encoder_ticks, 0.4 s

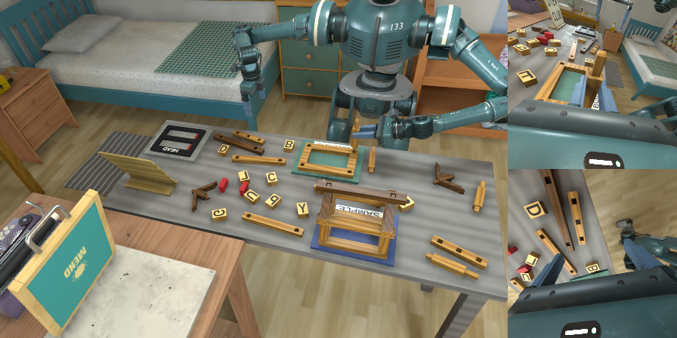R joints 26 79 -16 119 -93 104 -53, 351 -393 162, 0 0 -100, -100 8 0, 110. L joints 56 52 -83 115 -43 23 -79, 379 3 124, 5 -97 -25, -100 -6 0, 22. Torso joints 431. Base. Camera 1416 146 1001, -62 -35 -70, -38 92 -12
2349,2950,1866,3401,988,3235,1443,110,2691,2640,1099,3359,1555,2307,1154,22,431,0,0,2048

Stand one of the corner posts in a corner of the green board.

2349,2949,1866,3401,988,3235,1443,110,2679,2635,1103,3348,1556,2312,1143,0,431,0,0,2048
